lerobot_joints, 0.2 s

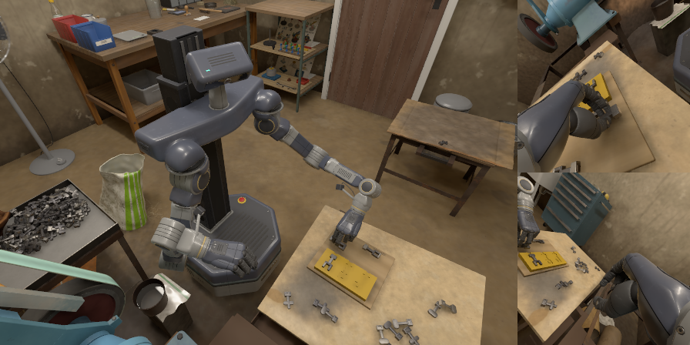R joints 79 35 -27 126 80 -97 -21, 388 -301 712, 41 21 -88, 79 40 47, 10, tips 15 29 124, 15 65 126, 7 44 74, -10 40 66, -21 40 59. L joints 32 50 -56 65 83 -85 -72, 511 100 482, -5 -13 -99, 2 99 -14, 4, tips 16 -43 123, 24 -63 127, 5 -62 127, -10 -40 59, -21 -37 54. Torso joints 206. Base. Camera 659 -587 1424, -46 58 -67, 80 61 -2
{"right_j1.pos": 79.0, "right_j2.pos": 34.5, "right_j3.pos": -27.5, "right_j4.pos": 125.9, "right_j5.pos": 79.9, "right_j6.pos": -96.7, "right_j7.pos": -20.6, "right_grip.pos": 11, "right_thumb_x.pos": 14.8, "right_thumb_y.pos": 28.7, "right_thumb_z.pos": 124.3, "right_index_x.pos": 15.2, "right_index_y.pos": 64.5, "right_index_z.pos": 125.7, "right_middle_x.pos": 6.6, "right_middle_y.pos": 43.6, "right_middle_z.pos": 73.9, "right_ring_x.pos": -9.6, "right_ring_y.pos": 40.2, "right_ring_z.pos": 65.7, "right_little_x.pos": -21.3, "right_little_y.pos": 39.6, "right_little_z.pos": 58.9, "left_j1.pos": 32.1, "left_j2.pos": 49.6, "left_j3.pos": -56.4, "left_j4.pos": 65.4, "left_j5.pos": 83.2, "left_j6.pos": -85.4, "left_j7.pos": -72.2, "left_grip.pos": 5, "left_thumb_x.pos": 15.8, "left_thumb_y.pos": -43.1, "left_thumb_z.pos": 122.6, "left_index_x.pos": 23.8, "left_index_y.pos": -62.7, "left_index_z.pos": 126.8, "left_middle_x.pos": 5.2, "left_middle_y.pos": -62.3, "left_middle_z.pos": 127.2, "left_ring_x.pos": -9.7, "left_ring_y.pos": -40.3, "left_ring_z.pos": 58.8, "left_little_x.pos": -21.0, "left_little_y.pos": -37.5, "left_little_z.pos": 54.0, "t1.pos": 205.6, "forward.pos": 0.0, "left.pos": 0.0, "turn_left.pos": 0.0}

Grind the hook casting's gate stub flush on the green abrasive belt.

{"right_j1.pos": 78.9, "right_j2.pos": 34.9, "right_j3.pos": -27.4, "right_j4.pos": 125.9, "right_j5.pos": 80.1, "right_j6.pos": -96.7, "right_j7.pos": -20.3, "right_grip.pos": 11, "right_thumb_x.pos": 14.9, "right_thumb_y.pos": 29.3, "right_thumb_z.pos": 124.3, "right_index_x.pos": 15.2, "right_index_y.pos": 64.8, "right_index_z.pos": 125.8, "right_middle_x.pos": 6.6, "right_middle_y.pos": 43.7, "right_middle_z.pos": 73.2, "right_ring_x.pos": -9.6, "right_ring_y.pos": 40.2, "right_ring_z.pos": 65.7, "right_little_x.pos": -21.1, "right_little_y.pos": 39.6, "right_little_z.pos": 59.1, "left_j1.pos": 32.4, "left_j2.pos": 49.3, "left_j3.pos": -57.3, "left_j4.pos": 64.8, "left_j5.pos": 83.5, "left_j6.pos": -84.4, "left_j7.pos": -73.0, "left_grip.pos": 0, "left_thumb_x.pos": 17.7, "left_thumb_y.pos": -61.0, "left_thumb_z.pos": 113.3, "left_index_x.pos": 23.4, "left_index_y.pos": -56.2, "left_index_z.pos": 125.2, "left_middle_x.pos": 4.9, "left_middle_y.pos": -51.0, "left_middle_z.pos": 122.8, "left_ring_x.pos": -9.9, "left_ring_y.pos": -40.5, "left_ring_z.pos": 58.6, "left_little_x.pos": -19.8, "left_little_y.pos": -38.2, "left_little_z.pos": 54.8, "t1.pos": 204.2, "forward.pos": 0.0, "left.pos": 0.0, "turn_left.pos": 0.0}
